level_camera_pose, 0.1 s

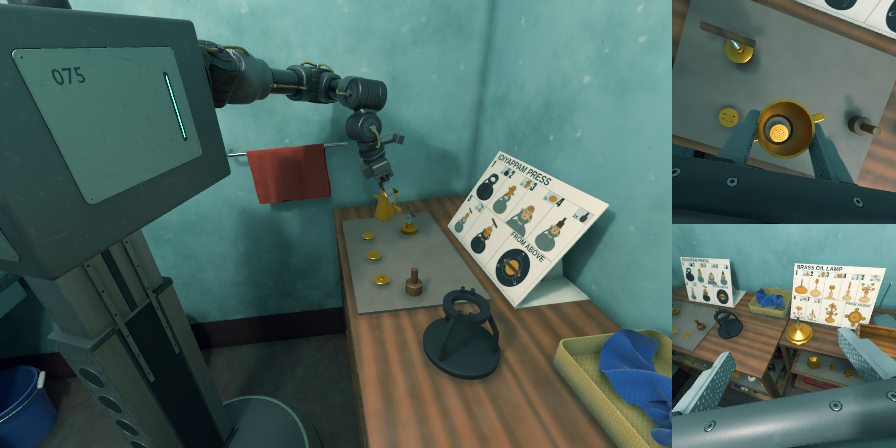R -79 59 -102, 78 47 42, 51 -7 -86, 110. L 121 370 840, 31 95 7, 17 2 -99, 51. Base. Camera 586, -4 48 88, 100 8 0
R480515224578547542551493414110 L530593460531595507517502401051 B500500500

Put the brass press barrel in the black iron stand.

L535588446533594496493498400041
